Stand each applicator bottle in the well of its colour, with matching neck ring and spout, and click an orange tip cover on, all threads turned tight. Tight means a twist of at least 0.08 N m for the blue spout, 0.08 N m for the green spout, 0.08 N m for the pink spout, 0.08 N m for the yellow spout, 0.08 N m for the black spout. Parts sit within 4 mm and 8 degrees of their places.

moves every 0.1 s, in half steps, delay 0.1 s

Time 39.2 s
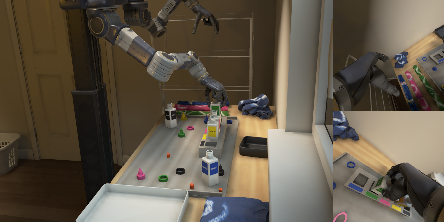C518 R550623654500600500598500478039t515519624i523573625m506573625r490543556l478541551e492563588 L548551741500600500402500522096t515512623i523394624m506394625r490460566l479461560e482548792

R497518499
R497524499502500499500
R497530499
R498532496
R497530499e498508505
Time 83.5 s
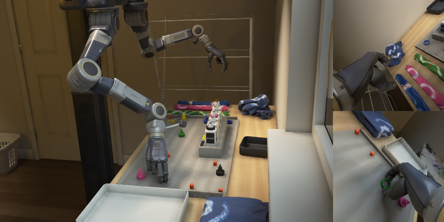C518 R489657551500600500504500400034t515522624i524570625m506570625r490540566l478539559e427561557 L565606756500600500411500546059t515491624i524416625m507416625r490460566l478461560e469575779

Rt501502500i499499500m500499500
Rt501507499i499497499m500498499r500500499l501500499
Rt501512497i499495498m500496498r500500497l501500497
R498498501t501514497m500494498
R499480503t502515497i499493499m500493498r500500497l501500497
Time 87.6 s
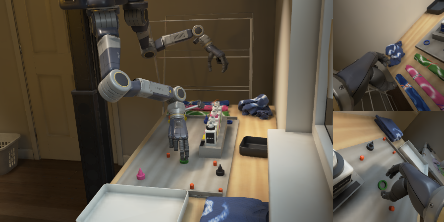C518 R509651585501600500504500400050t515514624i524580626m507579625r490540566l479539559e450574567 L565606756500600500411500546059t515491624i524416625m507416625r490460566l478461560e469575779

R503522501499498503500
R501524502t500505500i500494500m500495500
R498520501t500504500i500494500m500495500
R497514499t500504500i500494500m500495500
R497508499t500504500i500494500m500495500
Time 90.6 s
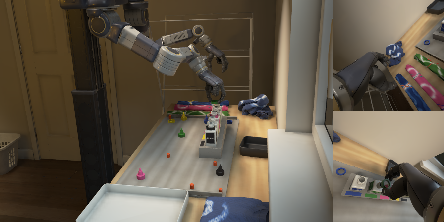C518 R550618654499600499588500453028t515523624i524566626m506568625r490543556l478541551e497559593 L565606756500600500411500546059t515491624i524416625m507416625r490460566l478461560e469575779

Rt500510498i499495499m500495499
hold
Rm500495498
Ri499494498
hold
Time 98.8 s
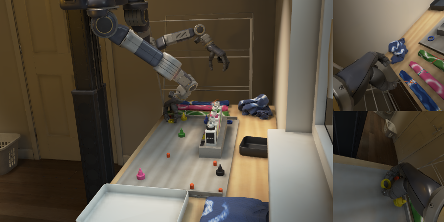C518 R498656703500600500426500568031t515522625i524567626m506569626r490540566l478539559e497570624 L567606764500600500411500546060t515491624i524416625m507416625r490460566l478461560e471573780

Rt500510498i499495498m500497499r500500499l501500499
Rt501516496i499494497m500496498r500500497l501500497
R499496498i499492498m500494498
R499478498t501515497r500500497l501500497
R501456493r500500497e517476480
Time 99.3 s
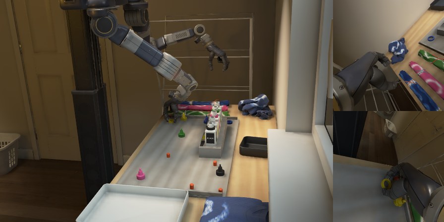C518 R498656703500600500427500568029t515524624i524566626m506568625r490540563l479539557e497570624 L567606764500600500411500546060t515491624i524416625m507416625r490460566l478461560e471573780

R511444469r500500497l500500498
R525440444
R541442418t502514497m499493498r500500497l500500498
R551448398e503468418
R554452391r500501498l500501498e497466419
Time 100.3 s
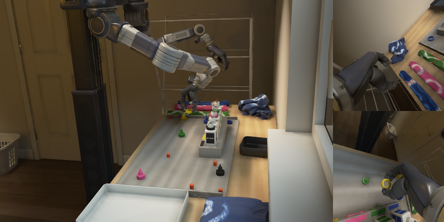C518 R522629658500600500427500568028t515524625i524566626m506568625r490541557l478541552e497555589 L567606764500600500411500546060t515491624i524416625m507416625r490460566l478461560e470573780

R557464388r500501499l500501499e493470468
R555466389e497470477
R554472391e503472487
R550480400
R536492425
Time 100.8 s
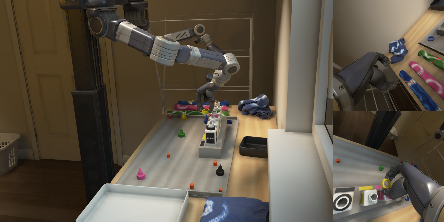C518 R538620628500600500427500568028t515524625i524566626m506568625r490542556l478542551e495547580 L567606764500600500411500546060t515491624i524416625m507416625r490460566l478461560e470573780

R519504454
R507506478
hold
hold
hold
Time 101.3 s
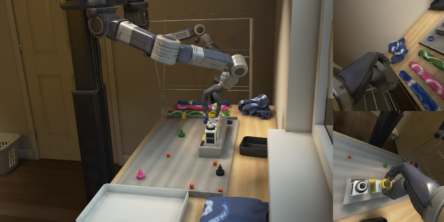C518 R542620619500600500426500568028t515524625i524566626m506568625r490542556l478542551e496546581 L567606764500600500411500546060t515491624i524416625m507416625r490460566l478461560e470573780

R497500499
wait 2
R497504499
R496508497
R496514497
R497520499
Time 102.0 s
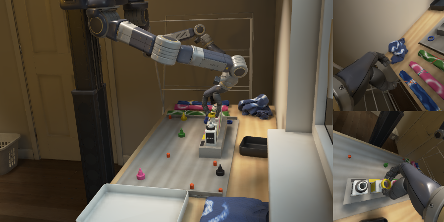C518 R542621619500600500426500568028t515524625i524566626m506568625r490542556l478542551e496547581 L567606764500600500411500546060t515491624i524416625m507416625r490460566l478461560e470573780

R497522499
R496522497
R497520499
R497516499
R497508499
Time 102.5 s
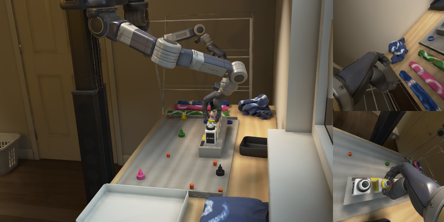C518 R542628619500600500426500568028t515524625i524566626m506568625r490542556l478542551e497550584 L567606764500600500411500546060t515491624i524416625m507416625r490460566l478461560e470573780

hold
hold
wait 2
Rt500507499i499496499m500497499
Rt500499500i500499500m500499500
Rt500499500i500502500m500502500
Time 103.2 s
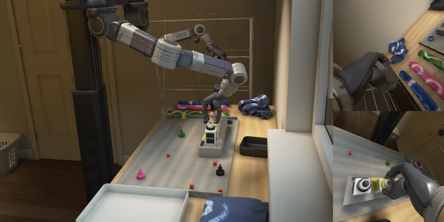C518 R542629619500600500426500568029t515523625i524566626m506568625r490542556l478542551e497551584 L567606764500600500411500546060t515491624i524416625m507416625r490460566l478461560e470573780

Rt500498500i500503500m500503500
Rt500497500i500504500m500504500
Rt500493500i500510500m500508500r500499502l500499501
Rt500493500i500511500m500512500r500497503l501497503
Rm501512500r500499506l500499504
Rt500498500i500502500m501508500r500500504l500499503
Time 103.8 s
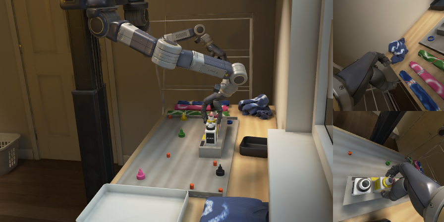C518 R542629619500600500426500568049t515515625i524579626m506579625r490540559l478540553e497551584 L567606764500600500411500546060t515491624i524416625m507416625r490460566l478461560e470573780

Ri500500499m501500500r500499503l501499505
R497498499m500496500r500500502
Rt500501500r500500502l501500504
R497488499r500500502l500500502
R497476499r500500502e501484493
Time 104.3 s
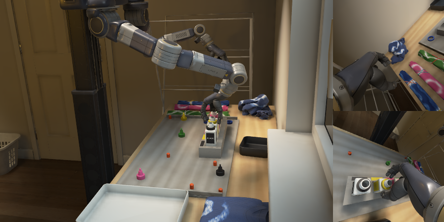C518 R542629619500600500426500568051t515514625i524579625m506580625r490540564l479539559e497551584 L567606764500600500411500546060t515491624i524416625m507416625r490460566l478461560e470573780

R498462501502504499500e499478485
R499448507502508499500e497476481
R506444520500520500500
R512450537500536500500
R518462549500548500500
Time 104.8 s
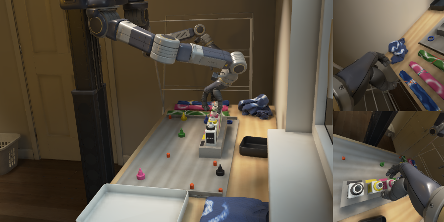C518 R543616623500600500435500576050t515514625i524579625m506580625r490540565l479539560e496545580 L567606764500600500411500546060t515491624i524416625m507416625r490460566l478461560e470573780

R522474556500556500500e492496488
R521482559500560500500e492498488
R521488559500560500500e490502489
R522492561502560499500e495502494
R524496560502560499500e499500498
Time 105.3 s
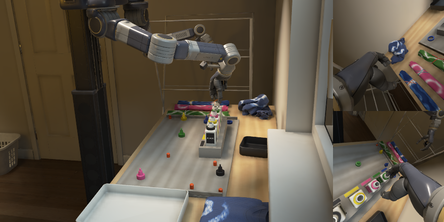C518 R550611639500600499483501599050t515514625i524579625m506580625r490540565l479539560e493544576 L567606764500600500411500546060t515491624i524416625m507416625r490460566l478461560e470573780

R524500560502560499500e503494501
R523504562499560498500
R523506562499562498500
R522508561499562498500
R520512557499558498500e539456541
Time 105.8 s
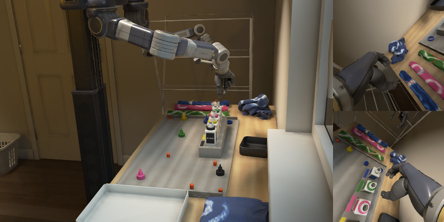C518 R557612656500600499540501592050t515514625i524579625m506580625r490540565l479539560e496541578 L567606764500600500411500546060t515491624i524416625m507416625r490460566l478461560e470573780

R520512553502554499500e542452551
R519514551502550499500e534476552
R518518554502550499500e526516554
R518522554501554497500e518544558
R520528553499556498500e518548570
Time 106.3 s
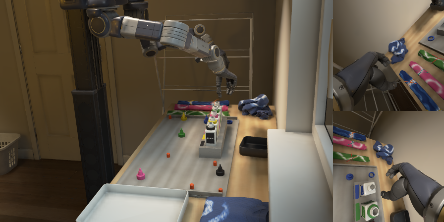C518 R563615670500600500576501566050t515514625i524579625m506580625r490540565l479539560e505535590 L567606764500600500411500546060t515491624i524416625m507416625r490460566l478461560e470573780

R522536552500556500500e520542587
R521550550500554500500e515540596
R517558547500550500500
R513572538499542498500
R509584527499532498500
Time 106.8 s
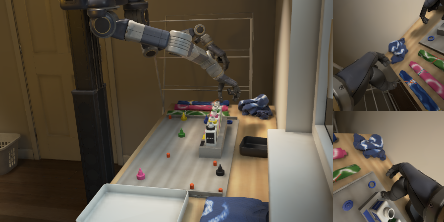C518 R569627684499600500598501521050t515514625i524579625m506580625r490540565l479539560e509546613 L567606764500600500411500546060t515491624i524416625m507416625r490460566l478461560e470573780

R505584513500520500500
R500578504500512500500
R499562498
R496540497e486516534
R496518497e494504519
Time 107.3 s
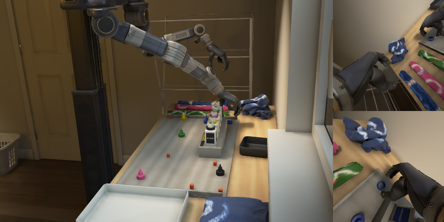C518 R571649689499600500600501504050t515514625i524579625m506580625r490540565l479539560e503559632 L567606764500600500411500546060t515491625i524416625m507416625r490460566l478461560e470573780

hold
hold
hold
hold
R498510496t500503499i500497500m500497500
R498522496502500499500t500505499i500495500m500495500
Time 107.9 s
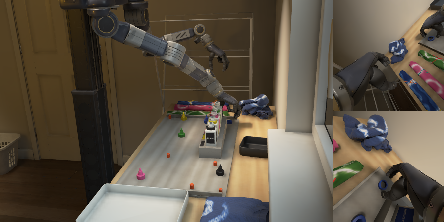C518 R571651689500600500600500504050t515515625i524579625m506580625r490540565l479539560e502560633 L567606764500600500411500546060t515491624i524416625m507416625r490460566l478461560e470573780

R496524497t500505500m500495500
R496518497t500504500i500496500m500495500
R496512497t500503500i500496500m500495500
R497506499t500504500i500496500m500495500
Ri500496500m500495500
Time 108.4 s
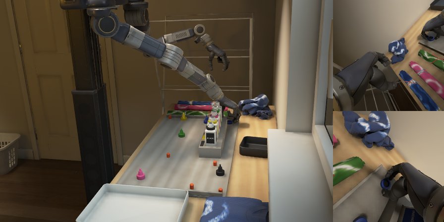C518 R571657689500600500600500504036t515521624i524572625m506571625r490540565l479539560e500563637 L567606764500600500411500546060t515491625i524416625m507416625r490460566l478461560e470573780

Rt500504500i500496500m500495500
Rt500505500i500496500m500495500
Rt501500500i500496500m500501500
Rt501505499i499499500m500498499
R496498497t501510498i499498499m500496498r500501498l500501498
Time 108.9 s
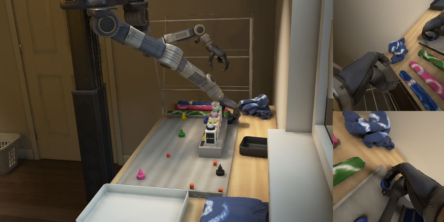C518 R571657689500600500600500504031t515522625i524568625m506568625r490540565l479539560e499563638 L567606764500600500411500546060t515491624i524416625m507416625r490460566l478461560e470573780

R496482497t501515497i499496499m500494498r500500497l501500497
R496460497t501513497i499495499r500500497l501501497
R495430494t501513497i499493498m500493498r500500497l501501497
R488406490r500500497e534450435
R482392482r500500497l500500498e532440430
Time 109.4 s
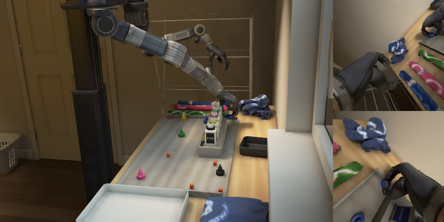C518 R570646688500600500600500504029t515524624i524568625m506567625r490540561l479540556e503559631 L567606764500600500411500546060t515491624i524416625m507416625r490460566l478461560e470573780

R473390473e523442427
R463394463i499494499r500501497l500500498e515448423
R451408453e506452419
R445440445l500501498
R445474445
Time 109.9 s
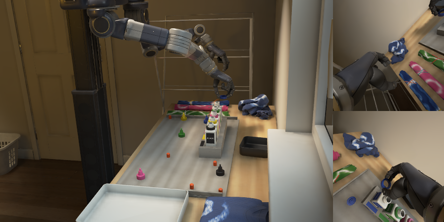C518 R561619679501600500600499504029t515524624i524568625m507567625r490541557l479540553e509544609 L567606764500600500411500546060t515491624i524416625m507416625r490460566l478461560e470573780

R459504460r499501499l500501499
R476522479
R487518493
Rr500502499l500500499
hold
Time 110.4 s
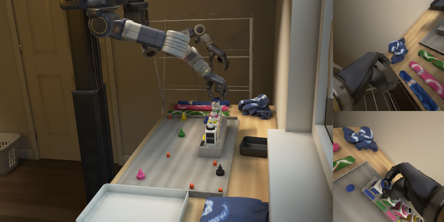C518 R554621672500600500600500504029t515524624i524568625m507567625r490542556l478542551e506545598 L567606764500600500411500546060t515491624i524416625m507416625r490460566l478461560e470573780

hold
R498498496
hold
hold
hold
R499502498t500512498
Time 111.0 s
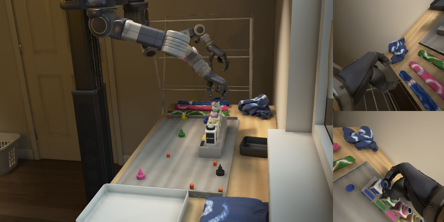C518 R554621672500600500600500504029t515524624i524568625m507567625r490543556l478541551e506545598 L567606764500600500411500546060t515491624i524416625m507416625r490460566l478461560e470573780

R498508496499500498500e502498504
R498514496
R498518496
R497522499
R496524500
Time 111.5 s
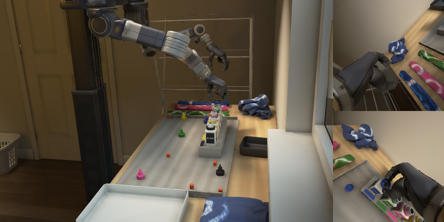C518 R554624671501600500600499504029t515524625i524568625m507567625r490543556l478541551e506545599 L567606764500600500411500546060t515491624i524416625m507416625r490460566l478461560e470573780

R497520499
R497516499
R496510497
hold
hold
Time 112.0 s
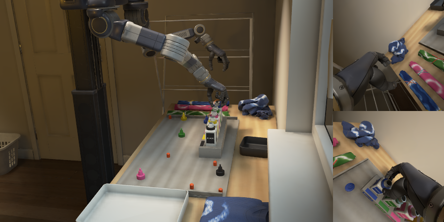C518 R554629671501600500600499504029t515524625i524568625m507567625r490543556l478541551e505549600 L567606764500600500411500546060t515491624i524416625m507416625r490460566l478461560e470573780

R497500499
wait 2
Rt500507498i500497499m500497499
R497498499t501500500i500500501m500499500
Rt500499500i500502500m500502500
Rt500498500i500503500m500503500
Rt500497500i500504500m500504500
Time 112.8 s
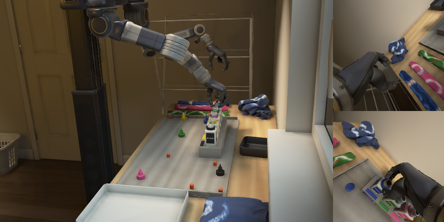C518 R554629672501600500600499504032t515522625i524569626m507568625r490543556l478541551e505549600 L567606764500600500411500546060t515491624i524416625m507416625r490460566l478461560e470573780

Rt500495500i500505500m500506500r500499502l500499501
Rt500497500r500496504l501498505
Ri500503500r500499505l501499504
Rr500499503l501498504
Rr500501504l501499504
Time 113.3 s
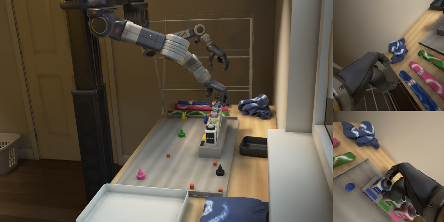C518 R554629672501600500600499504042t515518625i524575625m507575625r490541559l478540554e505549600 L567606764500600500411500546060t515491624i524416625m507416625r490460566l478461560e470573780

Rl500500504
Rr500500503
R498488496r500500502
R498470496e505482497
R497460499r500499501e506474495
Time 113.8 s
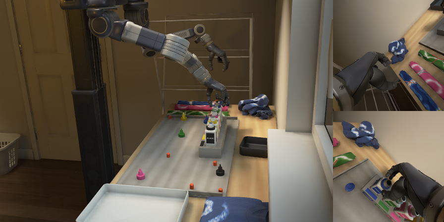C518 R554628671501600500600499504043t515518625i524576626m507575625r490541564l478539559e505548599 L567606764500600500411500546060t515491624i524416625m507416625r490460566l478461560e470573780

R496458500r500499501e506476495
R497468499e504482495
R499484498
hold
hold
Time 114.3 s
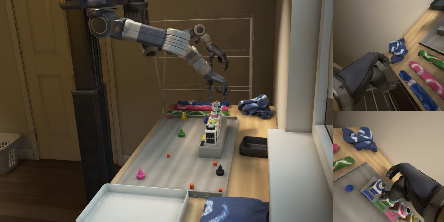C518 R554619671501600500600499504043t515518625i524576626m507575625r490540566l478539559e506543598 L567606764500600500411500546060t515491624i524416625m507416625r490460566l478461560e470573780

R495494478500504500500t500498500i500502500m500503500
R492490454500512500500
R489488425500520500500e481492449
R487486399500526500500e471490434
R486486386500530500500e462490425
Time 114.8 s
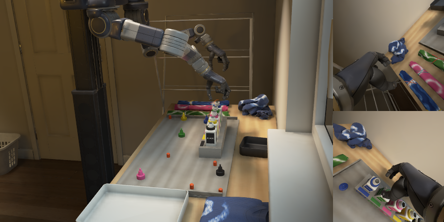C518 R553618662500600500600500496047t515516625i524577626m507578625r490540566l478539559e503542591 L567606764500600500411500546060t515491624i524416625m507416625r490460566l478461560e470573780

R485490382500530500500e455490426
R485494379500530500500e451490431
R485498379500532500500e448488434
R485502379501532502500e445494441
R485506379501532502500e443494446
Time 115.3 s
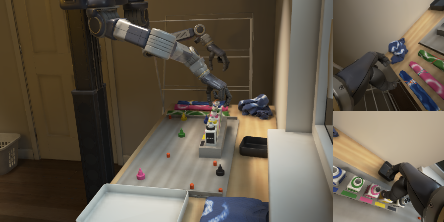C518 R550616630501600500594499467047t514516625i524577626m507578625r490540566l478539559e491539571 L567606764500600500411500546060t515491624i524416625m507416625r490460566l478461560e470573780

R484510380500532500500e441496451
R484514380498530501500e442498458
R485518379498530501500e447502466
R486524381500532500500e452504473
R486532384500532500500e455510478
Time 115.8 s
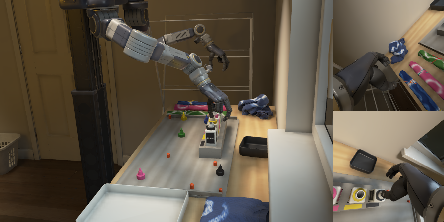C518 R546619597500600500580500441047t514516625i524577626m507578625r490540566l478539559e474539558 L567606764500600500411500546060t515491624i524416625m507416625r490460566l478461560e470573780

R486538388500530500500e461514484
R486546390498528501500e469520491
R487558396498526501500e479530499
R489574413499522498500e488542508
R491584435499518498500e499546516
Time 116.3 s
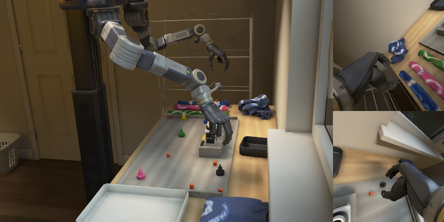C518 R543631566499600500561501421047t514516625i524577626m507578625r490540566l478539559e464544554 L567606764500600500411500546060t515491624i524416625m507416625r490460566l478461560e471573780

R493572463e507542519
R496552488500504500500e508532516
R497526499
hold
R498498501
